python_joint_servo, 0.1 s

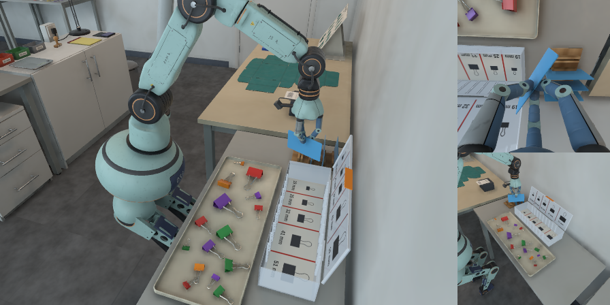R joints 0 14 96 0 55 -57, 485 3 151, 6 0 -100, 54 84 3, 0, tips 0 -8 146, 5 4 145, -5 4 146. Torso joints 161. Base. Camera 443 -885 714, -19 79 -59, 97 23 0
arm.servo_j([-0.005, 0.243, 1.680, 0.002, 0.965, -0.995])
arm.gripper.move(0.000)
arm.move_thumb(0.000, -0.008, 0.146)
arm.move_index(0.005, 0.004, 0.145)
arm.move_middle(-0.005, 0.004, 0.146)
torso.move(0.161)
base.move(0.000, 0.000, 0.000)

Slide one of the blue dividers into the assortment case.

arm.servo_j([0.048, 0.255, 1.664, 0.023, 0.962, -1.213])
arm.gripper.move(0.044)
arm.move_thumb(0.000, 0.023, 0.123)
arm.move_index(-0.030, -0.017, 0.108)
arm.move_middle(0.030, -0.017, 0.108)
